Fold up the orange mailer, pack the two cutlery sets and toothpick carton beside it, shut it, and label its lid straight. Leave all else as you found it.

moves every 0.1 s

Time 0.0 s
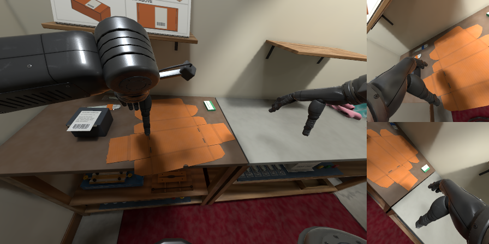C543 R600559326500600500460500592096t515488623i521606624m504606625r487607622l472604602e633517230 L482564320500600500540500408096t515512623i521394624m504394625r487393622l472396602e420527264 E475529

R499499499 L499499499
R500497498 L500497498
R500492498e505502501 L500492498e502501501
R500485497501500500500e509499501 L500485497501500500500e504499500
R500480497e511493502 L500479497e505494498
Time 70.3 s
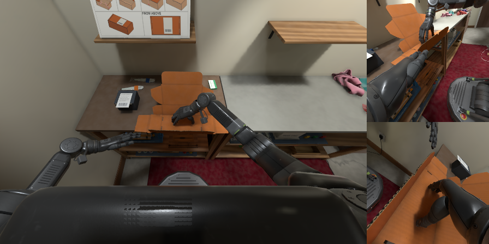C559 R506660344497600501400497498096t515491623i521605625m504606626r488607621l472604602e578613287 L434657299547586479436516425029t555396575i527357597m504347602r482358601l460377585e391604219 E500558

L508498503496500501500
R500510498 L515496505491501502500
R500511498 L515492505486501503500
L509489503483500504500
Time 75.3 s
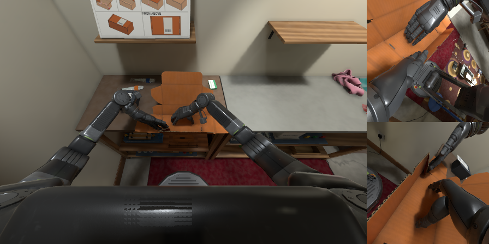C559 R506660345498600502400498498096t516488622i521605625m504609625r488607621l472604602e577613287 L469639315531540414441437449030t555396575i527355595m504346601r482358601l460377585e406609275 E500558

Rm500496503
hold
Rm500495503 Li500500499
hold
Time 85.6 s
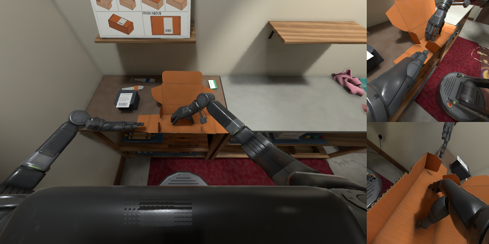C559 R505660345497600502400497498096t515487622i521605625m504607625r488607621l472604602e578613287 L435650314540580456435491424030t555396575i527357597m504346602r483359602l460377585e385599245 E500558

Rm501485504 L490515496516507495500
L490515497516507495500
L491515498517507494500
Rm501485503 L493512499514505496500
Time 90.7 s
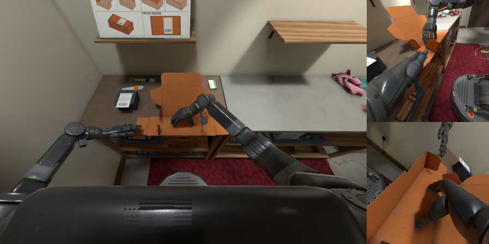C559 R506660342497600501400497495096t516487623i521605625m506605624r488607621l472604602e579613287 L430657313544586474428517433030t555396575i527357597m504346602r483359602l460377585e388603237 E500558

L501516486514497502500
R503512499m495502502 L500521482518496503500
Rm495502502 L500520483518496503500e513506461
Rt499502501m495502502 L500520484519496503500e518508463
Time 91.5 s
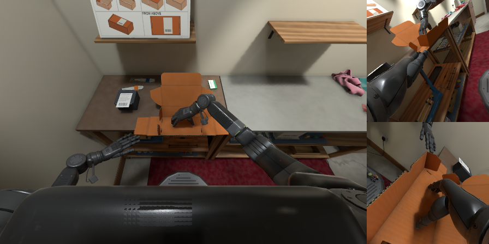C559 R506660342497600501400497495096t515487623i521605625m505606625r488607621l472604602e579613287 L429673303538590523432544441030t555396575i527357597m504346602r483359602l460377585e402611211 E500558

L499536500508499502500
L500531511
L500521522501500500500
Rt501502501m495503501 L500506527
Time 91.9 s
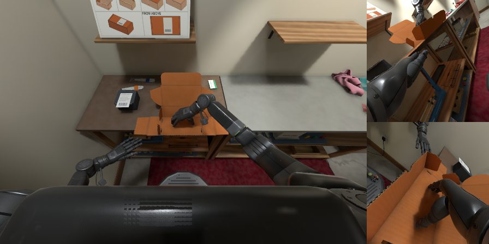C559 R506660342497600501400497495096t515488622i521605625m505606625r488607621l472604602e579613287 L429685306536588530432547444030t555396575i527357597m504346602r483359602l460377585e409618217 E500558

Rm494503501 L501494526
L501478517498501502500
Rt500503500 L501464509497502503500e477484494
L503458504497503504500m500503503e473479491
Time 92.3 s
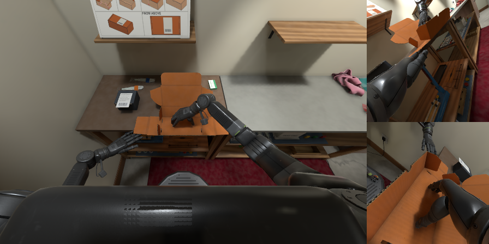C559 R506660342497600501400497495096t515487623i521605625m504607626r488607621l472604602e579613286 L429677313535589528431545444029t555396575i527357597m505347603r483359602l460377585e405616220 E500558

Rt500504501 L506457504497504504500m499500499
Rt501505502 L511460504496504504500m499501501
L516463505496504504500m500497497
Rt501504501m495501501 L521465506497504504500m500497496
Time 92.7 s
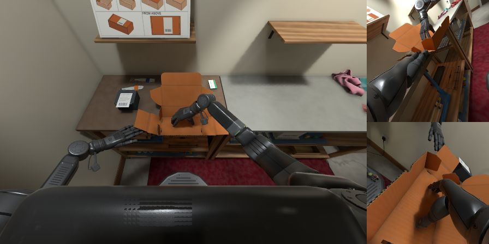C559 R506660342497600501400497495096t515488623i521605625m504607626r488607621l472604602e579613287 L433661314530593522425537445028t555396575i527357597m504350606r483359602l460377585e395608219 E500558

L524468506497504504500m500497496
L528472505497504504500m500497495
Rm496501501 L531476506497504504500m501495494
L533482506497504504500m501495494
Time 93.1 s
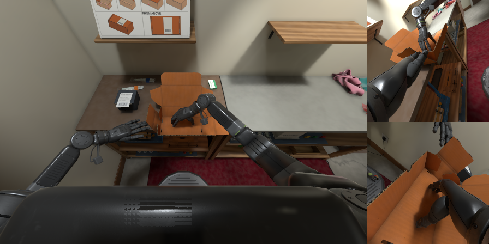C559 R506660342497600501400497495096t515488623i521605625m504607625r488607621l472604602e579613287 L444649315525595516420530448029t555396575i527357597m504347602r483359602l460377585e389603225 E500558

L530487505497504504500
L508492502498503503500
Rm496500500 L484496498
L470499496
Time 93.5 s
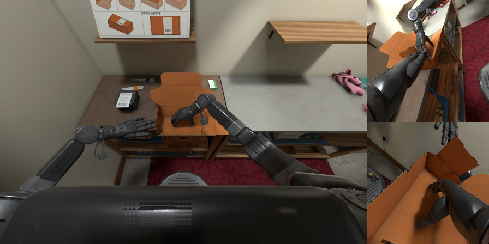C559 R506660342497600501400497495096t515488623i521605625m504608625r488607621l472604602e578613286 L447645315521597513417525451031t555396575i527357597m504344598r483359602l460377585e387602229 E500558

L467499496m501501501
L468499496m501501502
Rm496499502 L469498496m501501502
L469498496m500501502
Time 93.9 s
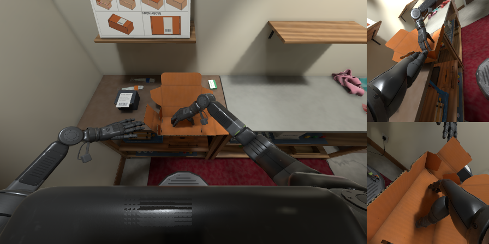C559 R506660342498600501400498495096t515488623i521605625m504607624r488607621l472604602e579613287 L435645313522597513417525451030t555396575i527357597m505345600r483359602l460377585e384596224 E500558

L468496498499501501500
L467488505498505502500m500501501
L466478512498510504500
Rm496498502 L466472517498512505500
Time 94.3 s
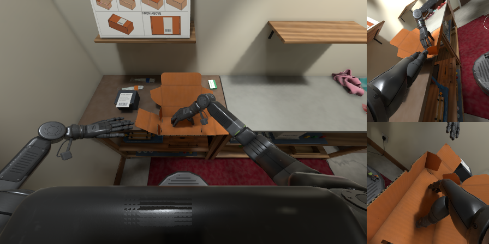C559 R506660342497600501400497495096t515488623i521605625m504607625r488607621l472604602e579613287 L422641313521597511414523455029t555396575i527357597m505347602r483359602l460377585e380591227 E500558

L469473516497512505500
L480482511498508503500
R502512500t500504500
hold
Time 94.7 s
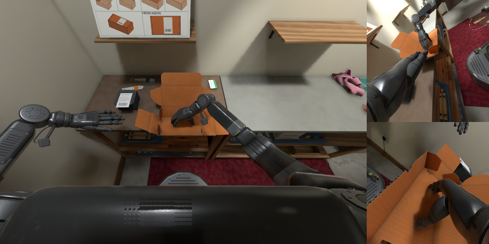C559 R506660342497600501400497495096t516488623i521605625m504607625r488607621l472604602e579613286 L412632318517598506407518467029t555396575i527357597m505347602r483359602l460377585e376586234 E500558

Rm496498502 L501500501
Rt500505501
hold
Lr499495494
Lt511508504i499504505m500502502r499497496
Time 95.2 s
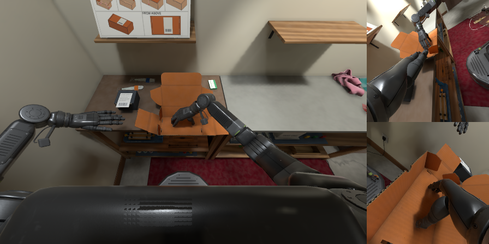C559 R506660342497600501400497495096t515489622i521605625m504607625r488607621l472604602e579613287 L412632318517598506408518466029t555396575i527357597m505347602r483358601l460377585e376585235 E500558

Lt523532520i498511512m499513511r500502501l500501502
Lt514562537i496526521m499530519r503516513l503503504
Rm496497502 Lt479584544i496527519m500535517r504524516l507509510
Lt441583528m500528510r504527513l510515514
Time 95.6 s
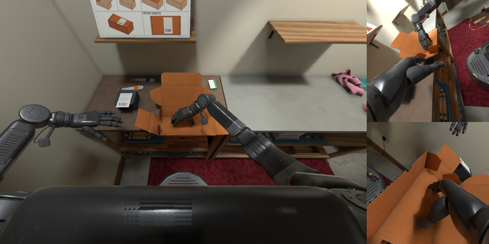C559 R506660342497600501400497495096t515489622i521605625m504607625r488607621l472604602e579613287 L412632318517598506407518466063t570457613i523381618m504376621r485374615l464381590e376585235 E500558

Rt499505501 Lt448554510i498513506m500517504l507511510
Lt473526498r501509502
Lt492510497m500504501l502505503
Lt494504499
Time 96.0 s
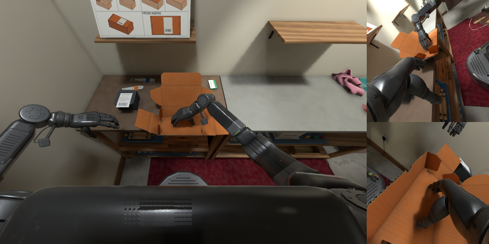C559 R506660342497600501400497495096t515489622i521605625m504607625r488607621l472604602e579613287 L412632318517598506408518466096t520511623i521393624m504393625r488393621l471396602e376586235 E500558

hold
hold
hold
Rm497497502
hold
hold
hold
hold
hold
hold
Rm496496502
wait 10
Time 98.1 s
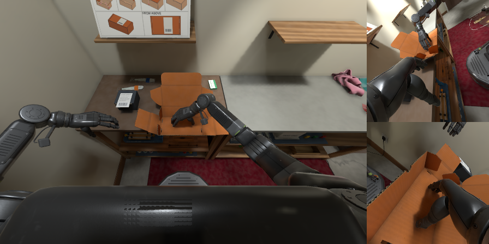C559 R506660342497600501400497495096t515489622i521605625m504607625r488607621l472604602e579613287 L412632318517598506408518466096t515512623i521394624m504394625r488393621l473399604e376586235 E500558

R502490503 L515497510499502502500
R502467507 L531495518498504504500
R503450510t500499501m500499501 L538492522499505505500
R510449506t500496501m502502499 L540491520499505505500
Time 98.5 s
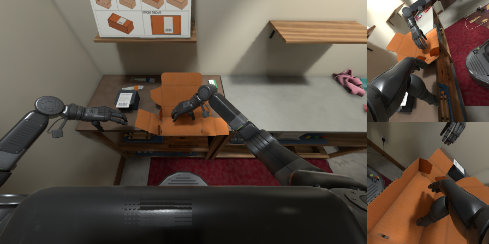C559 R508646344500600500400500496096t514491624i521605625m501604627r487607622l472604602e580610289 L424631323512599503405512471096t515512623i521394624m504394625r488393621l473399604e377586241 E500558

R526461499t501496500 L540491518499505505500
R542473494m502502498 L539491518499505505500
R552483492 L539492519500505505500
R555486491t500499500 L539492519500505504500
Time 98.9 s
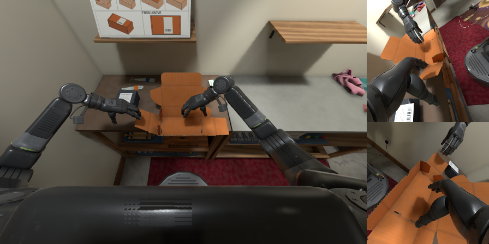C559 R524636342500600500400500496096t515488623i521605625m504606625r488607621l472604602e592606288 L439628331504600501402505478096t515512623i521394624m504394625r488393621l473399604e383592257 E500558

R555486491 L538492519499504504500
R553487490499501500500 L538493518499504504500
R540493485494504499500 L539497512500504503500
R526500479489509497500 L540501506500504501500
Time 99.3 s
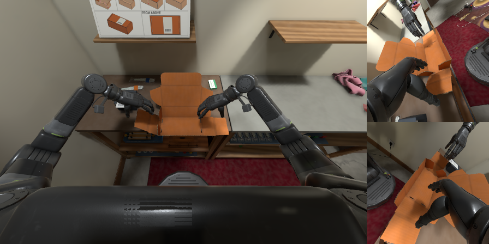C559 R543632336501600495400501500096t515488623i521605625m504606625r488607622l472604602e605603280 L454626337499600500401499484096t515512623i521394624m504394625r488393621l473399604e392597272 E500558

R516503476486511497500 L540502502500504500500
R515503475485512497500 L539503502500504499500
R515502476486512497500 L540503502501504499500
R515502477486512497500 L540503503501504500500
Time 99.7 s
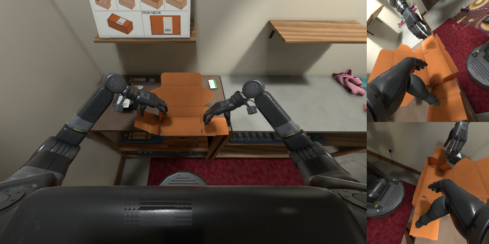C559 R549633326502597475402507517096t515488623i521605625m504606625r488607621l472604602e611603274 L471628339500600500400500490096t515512623i521394624m504394625r488393621l473399604e401601280 E500558

R514502477486512497500 L540503502500504500500
R513502478486512497500 L540503502500504500500
R512501478486512496500 L540503502500504499500
R512500478486511496500e513493488 L539504503501504500500
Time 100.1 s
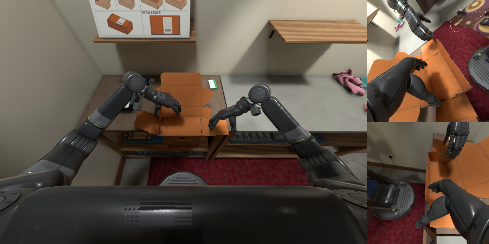C559 R554634316501590456406516531096t515488623i521605625m504606625r488607621l472604602e616602268 L487629340500600499400500496096t515512623i521394624m504394625r488393621l473399604e412603287 E500558

R512500479486511497500 L535507502501504500500
R512500480486512497500 L530512502501504500500
R511500480486512497500 L522519502
R510499481486512497500 L516525501500501499500
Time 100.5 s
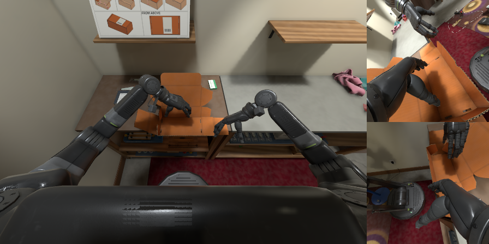C559 R559634307495579439414527542096t515488623i521605625m504606625r488607622l472604602e620599262 L499636341499600500400499500096t515512623i521394624m504394625r488393621l473399604e422605291 E500558

R509498482486512497500 L509532501
R509499483486512497500 L504537501
R509499483487512497500 L502539501
R509499484486512497500 L502538501
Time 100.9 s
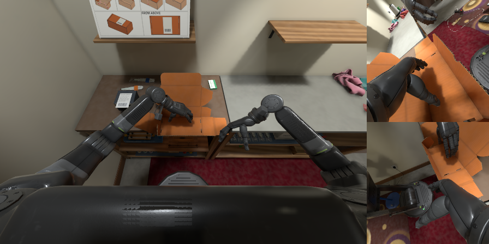C559 R563633300486566427423540550096t515488623i521605625m504606625r488607621l472604602e625597257 L501651342500600499400500501096t515512623i521394624m504394625r488393621l473399604e426609288 E500558

R509498485486511497500 L501531500
R509499486486511497500 L499523500
R509499486486512497500 L499516500
R508499487486512497500 L499513500
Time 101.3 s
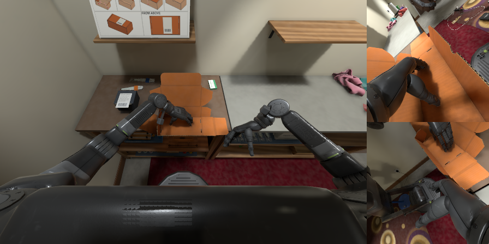C559 R566632294475551418434553553096t515488623i521605625m504606625r488607622l472604602e628594252 L502660342501600500400501501096t515512623i521394624m505395625r488393621l473399604e428612287 E500558

R509499488486512497500 L499515499
R508499491487511497500 L498518498
R505500496492507498500 L497518498m498498501
R501500500 Lm498496502
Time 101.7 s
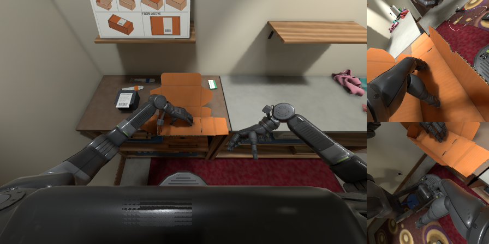C559 R569632291466540415442562553096t515488623i521605625m504606625r488607621l472604602e631591249 L503661343503600502400503501096t514515622i521394624m505397624r488393621l473399604e428612287 E500558

R500500502 L496518499t501497501
Lt501496501
Lm497494502
Lt501495502
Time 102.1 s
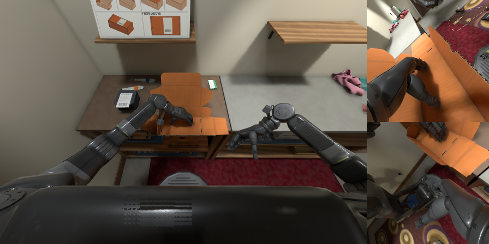C559 R569632291466540415442562552096t515488623i521605625m504606625r488607622l472604602e631591249 L503660344504600502400504501096t515515622i521394624m505396624r488393621l473399604e429612287 E500558

Lm497493502
R500500503 Lt500494502m496493502
R500500504 Lm496492502
hold
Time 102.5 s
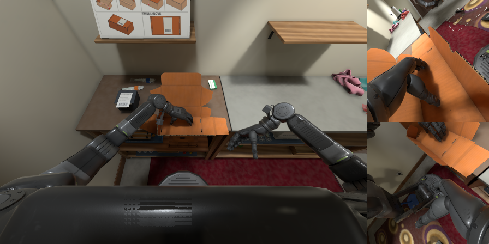C559 R569632291466540415442562552096t515488623i521605625m504606625r488607621l472604602e631591250 L502660344504600502400504501096t515513623i521394624m505396626r488393621l473399604e429612287 E500558

Lt500495502m495492501
L498519498m495491500
Lt500495501
Rt505503501i500504499m500501500
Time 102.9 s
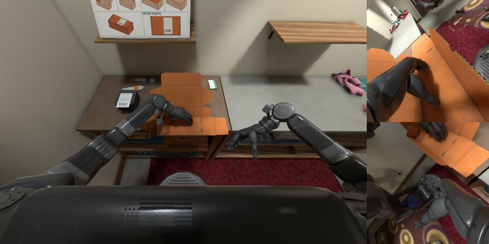C559 R569632291466540415442562552096t515488623i521605625m504606625r488607621l472604602e631591250 L502660344504600502400504501096t515513623i521394624m505395626r488393621l473399604e429612287 E500558

Rt534524502i501509496m500508499r500503499 Lm495490499
Rt556554489i503524486m500524494r499512496l497504497 Lm494490499
Rt551579469i504529480m500537484r497526487l494507495 Lt501494502
Rt513585454i504525480m501534481r496527484l491513490
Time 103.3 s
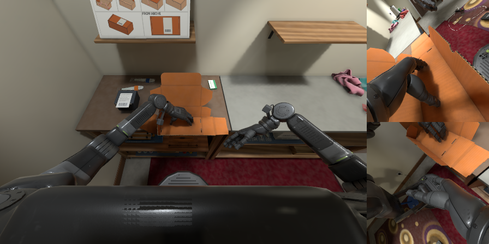C559 R569632291466540415442562552066t580556603i525633608m504640614r485627613l467610598e631591250 L502660344503600502400503501096t515514622i521394624m502390625r488393621l473399604e429612287 E500558

Rt483563463m501516488r496521483l492512489 Lt500492502m497496501
Ri501506493m500508492r498512489 Lt500492502m497497501
Rt488510495i500503496m500504495r499507493l497504495 Lm498498501
Rt494503499i500502498 Lm498499501
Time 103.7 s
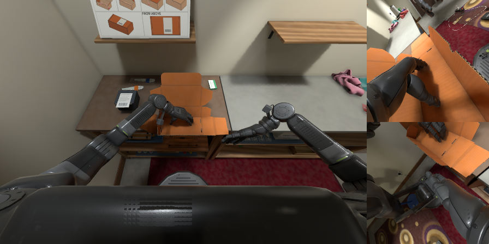C559 R569632291466540415442562552031t559602575i526643597m504653602r483645598l461619590e631591250 L502660344503600502400503501096t515514622i521394624m503389625r488393621l473399604e429612287 E500558

Lt500494501m498500501
Rl499503496 Lm499501501
Rt499501500
Lm499503502
